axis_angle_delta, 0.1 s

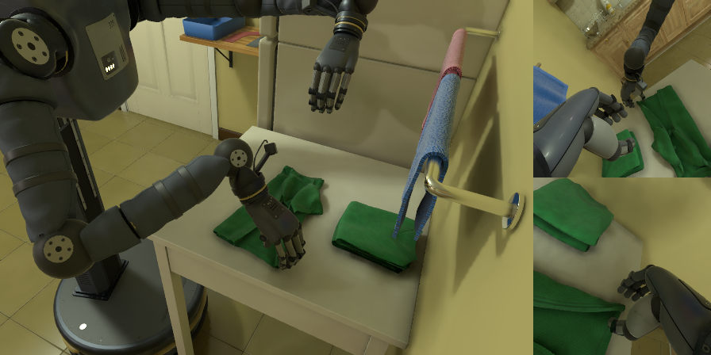R 547 -255 839, 0 1 -100, 90 -43 -1, 43, tips 15 18 124, 21 76 125, 4 76 126, -13 77 122, -28 78 109. L 597 -44 1076, -4 -8 -100, 31 95 -9, 35, tips 15 -22 124, 21 -72 126, 4 -72 125, -12 -73 122, -27 -75 110. Base. Camera 571 -769 1422, -9 79 -61, 99 14 4

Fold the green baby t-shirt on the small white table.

right position: 0.0 0.0 -1.0; gripper: 4.3; thumb: 0.0 0.0 0.0; index: 0.0 -0.1 0.0; middle: 0.0 0.0 0.0; ring: 0.0 0.0 0.0; little: 0.0 0.0 0.0
left position: 0.0 0.0 0.0; thumb: 0.0 0.0 0.0; index: -0.1 0.0 0.0; middle: 0.0 0.0 0.0; ring: 0.0 0.1 0.0; little: 0.0 0.0 0.0
base: 0.0 0.0 0.0
